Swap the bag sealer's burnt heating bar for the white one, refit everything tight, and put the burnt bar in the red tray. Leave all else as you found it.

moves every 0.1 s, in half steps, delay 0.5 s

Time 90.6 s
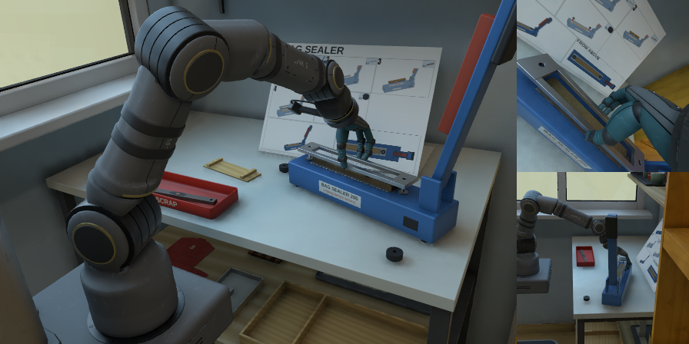C526 R543598461501600499575500566041t513512605i518565605m503566605e478525385

hold
R502502501
R500504500
R500508500500498500500
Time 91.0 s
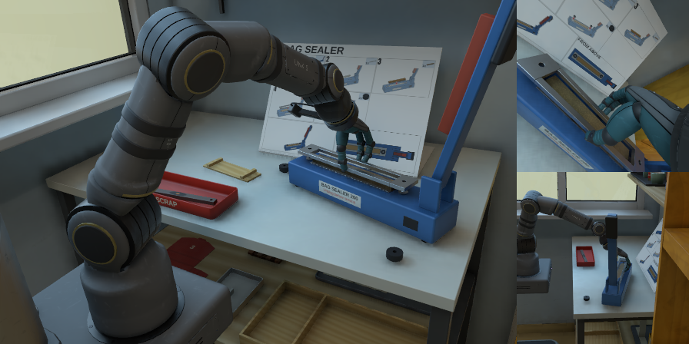C526 R543599461501600500575500566041t513512605i518565605m503566605e478525385

R500510500
R500512500
R500512500
R500512500
R500510500
R502508501
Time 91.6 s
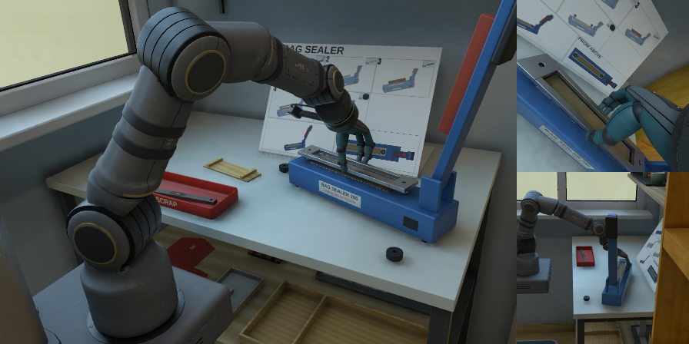C526 R543600461501600499575500566041t513512605i518565605m503566605e478525385

hold
hold
R500502500
hold
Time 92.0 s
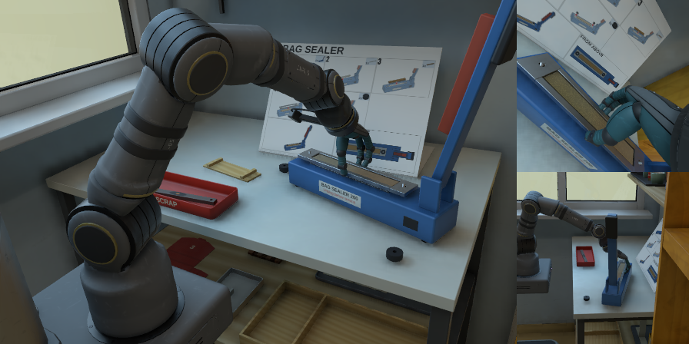C526 R543602461501600499575500567041t513512605i518565605m503566605e479526386

hold
Rt500511499i500493500m500496500
R502500501t500504500i500498500m500499500
R502498501t500499500i500501500m500501500
R502494501t500499500m500501500
R500480500t500498500i500502500m500502500
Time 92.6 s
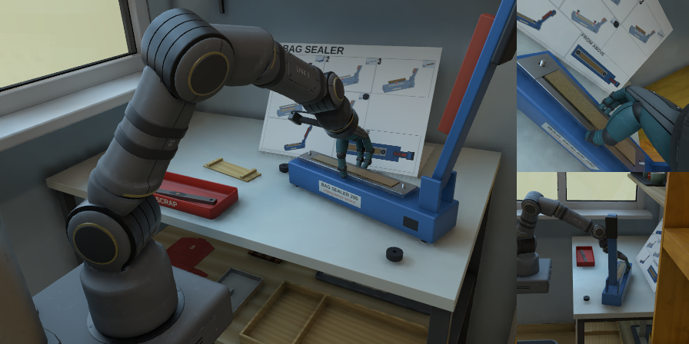C526 R543603461501600499575500567042t513511605i518566605m503566605e479526386

R500462500t500498500i500502500m500503500
R500450500t500495500i500506500m500506500
R500446500i500506500m500506500e491494487
R500460500i500505500
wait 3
